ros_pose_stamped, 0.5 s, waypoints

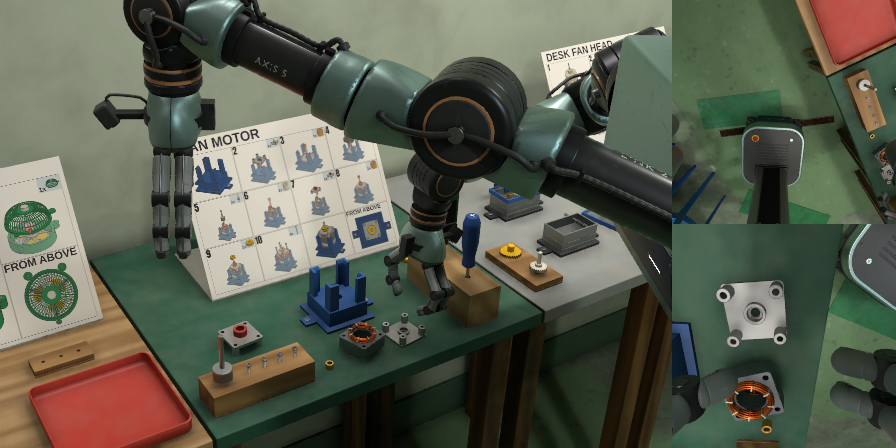R 311 -383 90, 12 7 -99, -59 81 -1, 54, tips 0 -36 135, 12 35 134, -12 35 134. L 628 -10 472, 3 -2 -100, 2 -100 2, 126, tips 0 75 145, 12 -74 147, -12 -74 147. Base. Camera 480 893 964, -3 -87 -49, -100 2 1
right_pose: {position: {x: 0.3111, y: -0.3833, z: 0.0903}, orientation: {x: -0.311, y: 0.948, z: 0.017, w: 0.068}}
right_gripper: {position: 0.0542}
right_thumb: {thumb_x: 0.0000, thumb_y: -0.0364, thumb_z: 0.1353}
right_index: {index_x: 0.0115, index_y: 0.0349, index_z: 0.1343}
right_middle: {middle_x: -0.0115, middle_y: 0.0349, middle_z: 0.1343}
left_pose: {position: {x: 0.6285, y: -0.0101, z: 0.4724}, orientation: {x: 1.000, y: 0.010, z: 0.017, w: 0.011}}
left_gripper: {position: 0.1261}
left_thumb: {thumb_x: 0.0000, thumb_y: 0.0751, thumb_z: 0.1455}
left_index: {index_x: 0.0115, index_y: -0.0740, index_z: 0.1466}
left_middle: {middle_x: -0.0115, middle_y: -0.0741, middle_z: 0.1465}
base: {forward: 0.0000, left: 0.0000, turn_left: 0.000}

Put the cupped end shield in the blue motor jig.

right_pose: {position: {x: 0.3102, y: -0.4190, z: 0.0520}, orientation: {x: -0.314, y: 0.949, z: 0.001, w: 0.002}}
right_gripper: {position: 0.0544}
right_thumb: {thumb_x: 0.0000, thumb_y: -0.0359, thumb_z: 0.1347}
right_index: {index_x: 0.0115, index_y: 0.0352, index_z: 0.1342}
right_middle: {middle_x: -0.0115, middle_y: 0.0352, middle_z: 0.1342}
left_pose: {position: {x: 0.6287, y: -0.0101, z: 0.4723}, orientation: {x: 1.000, y: 0.010, z: 0.017, w: 0.011}}
base: {forward: 0.0001, left: 0.0000, turn_left: 0.000}
